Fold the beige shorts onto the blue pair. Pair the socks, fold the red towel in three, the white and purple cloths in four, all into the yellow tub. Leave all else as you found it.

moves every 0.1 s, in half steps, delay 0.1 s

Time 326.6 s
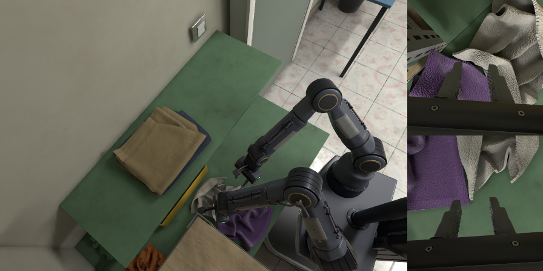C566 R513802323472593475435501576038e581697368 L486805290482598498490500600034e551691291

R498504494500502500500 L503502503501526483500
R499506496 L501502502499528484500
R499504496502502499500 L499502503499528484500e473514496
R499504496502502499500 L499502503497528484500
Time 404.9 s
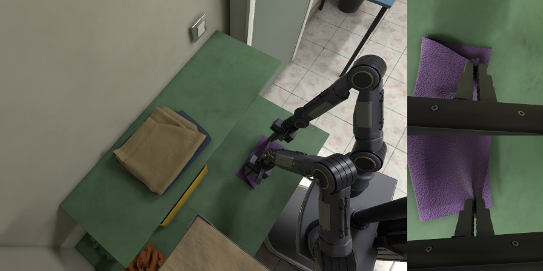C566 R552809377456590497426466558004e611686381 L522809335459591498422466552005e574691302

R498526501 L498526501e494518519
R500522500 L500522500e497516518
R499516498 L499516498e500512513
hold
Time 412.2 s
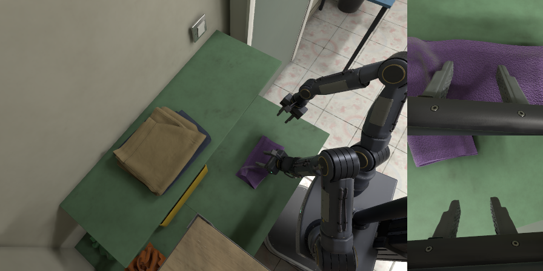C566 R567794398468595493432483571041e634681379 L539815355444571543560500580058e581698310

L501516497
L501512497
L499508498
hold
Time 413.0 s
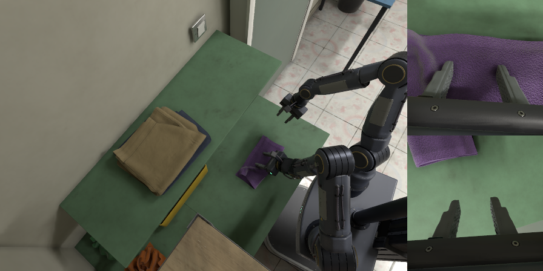C566 R566794398468595493432483571041e634681379 L539819355443570543560500580058e580702313

L499502498499500498503
R501498497 L501502497500500500503
L501502497500500500503
hold
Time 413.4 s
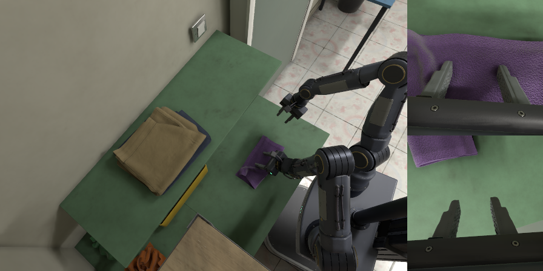C566 R567794398468595493432483571041e634681379 L539819355443570543560500580061e580701313

L499504498499500498497
hold
hold
L501502497498500501490
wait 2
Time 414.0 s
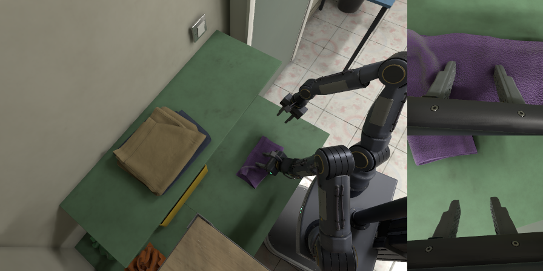C566 R566794398468595493432483571041e634681379 L539819355443570543560500580051e580701313

hold
L501504497499500498492
hold
hold
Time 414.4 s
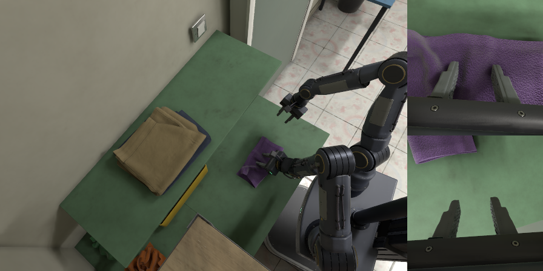C566 R567794398468595493432483571041e634681379 L539819355443570542560500580043e580702313

hold
L501502496500500500492
hold
hold
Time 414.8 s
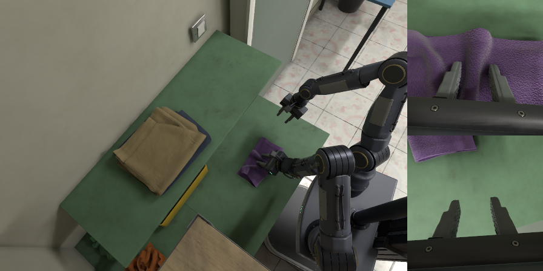C566 R567794398468595493432483571041e634681379 L539819355443570543560500580035e580701313

hold
L501504497499500498492
hold
hold
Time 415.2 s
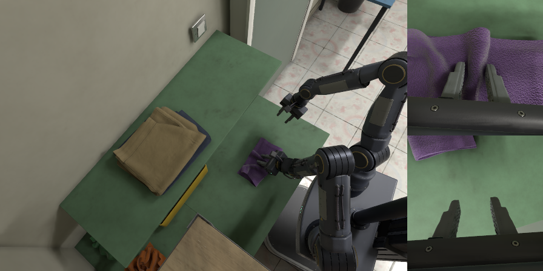C566 R567794398468595493432483571041e634681379 L539819355443570543560500580028e580702313

hold
L501502496498500501493
hold
L501504497499500498500
L501504497499500498490
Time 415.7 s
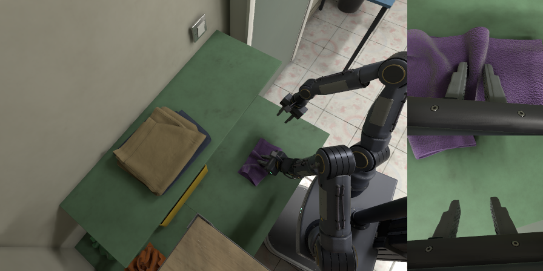C566 R567794398468595493432483571041e634681379 L539819355443570542560500580021e581702313

L501502497499500498490
L501502496500500500495
hold
hold
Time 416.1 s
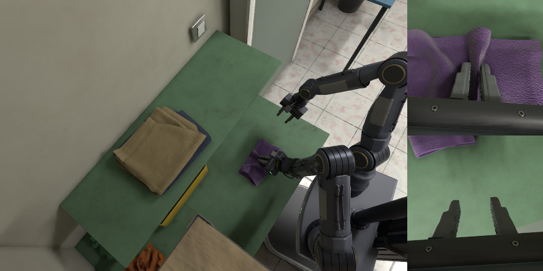C566 R567794398468595493432483571041e634681379 L539819355443570543560500580013e580701313

hold
L501504497497500499495
L501504497497500499495
hold
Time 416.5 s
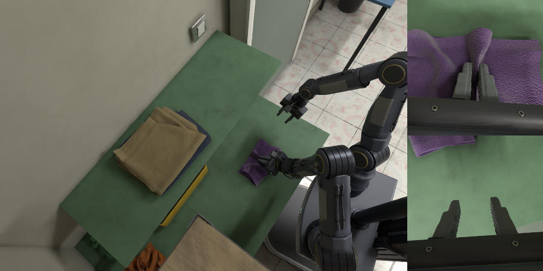C566 R567794398468595493432483571041e634681379 L539819355443570543560500580009e580702313

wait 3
L501498497
L501492497
L499484498
L499474498
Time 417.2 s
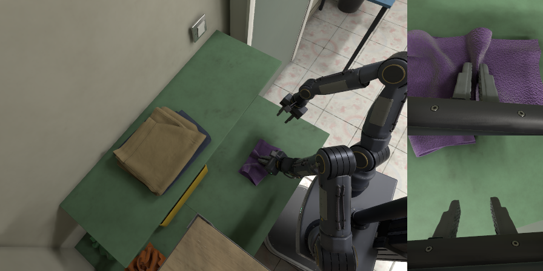C566 R566794398468595493432483571041e634681379 L539818355443571542560500580009e581701312

L501470497
L501470497
L501468497
L499468498
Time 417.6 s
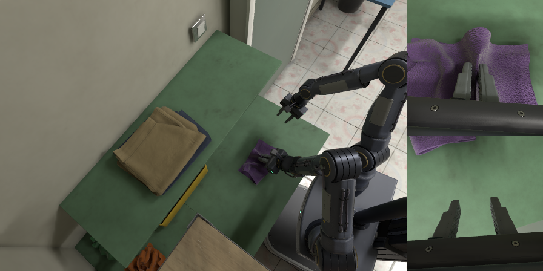C566 R567794398468595493432483571041e634681379 L539813355443571542560500580009e583696309

L499466498
L501464497
L501462497
L499460498
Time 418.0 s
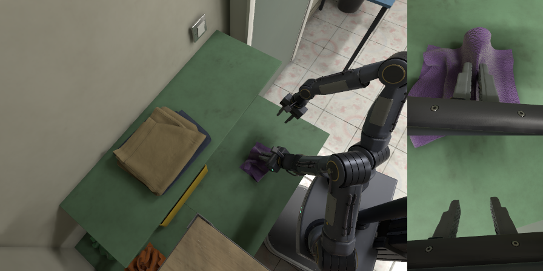C566 R567794398468595493432483571041e634681379 L539805355443571542560500580009e586691304

L497456499
L498454501
L498452501503500501500
L496452499
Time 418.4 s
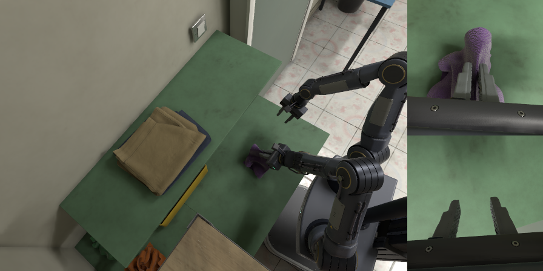C566 R567794398468595493432483571041e634681379 L539796355444571542560500580009e589686297

L494458500501500502500
L492462502
L487468504501500504500
L481474506
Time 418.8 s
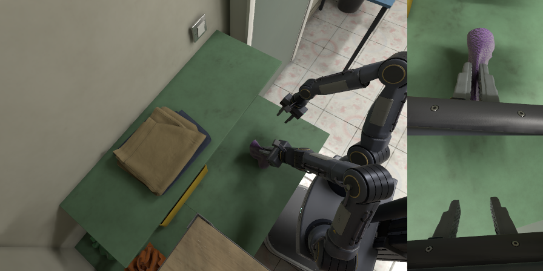C566 R567794398468595493432483571041e634681379 L538787356443570543560500580009e591682291

L472480511504500505500
L464484514504502505500
L466488513504502505500
L475492508503500503500
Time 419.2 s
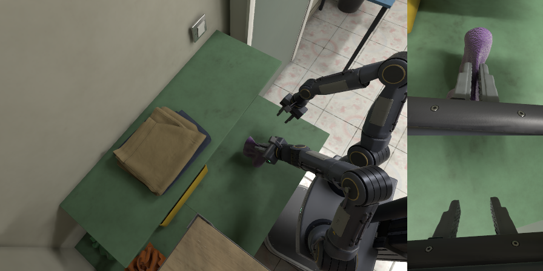C566 R567794398468595493432483571041e634681379 L532783359441567544560500580009e588681290

L487494504
L496496501501500502500
hold
hold
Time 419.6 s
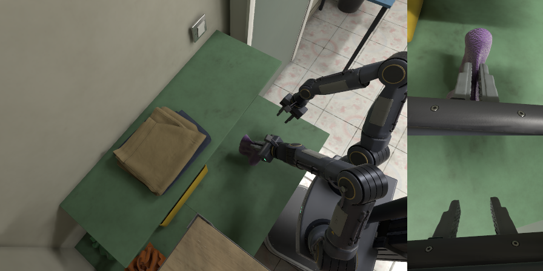C566 R566794398468595493432483571041e634681379 L528782360440566545560500580009e587682291

hold
hold
hold
hold
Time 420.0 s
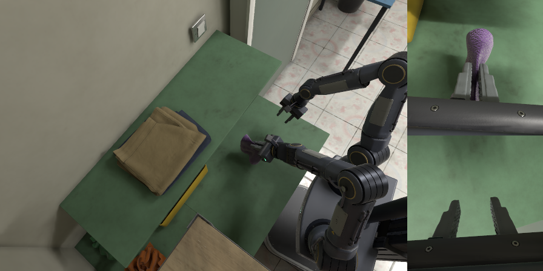C566 R567794398468595493432483571041e634681379 L528782361440566545560500580009e587682291

hold
hold
hold
hold
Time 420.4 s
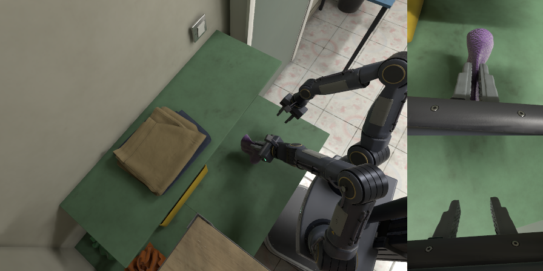C566 R567794398468595493432483571041e634681379 L528782361440566545560500580009e587682291

hold
hold
hold
hold
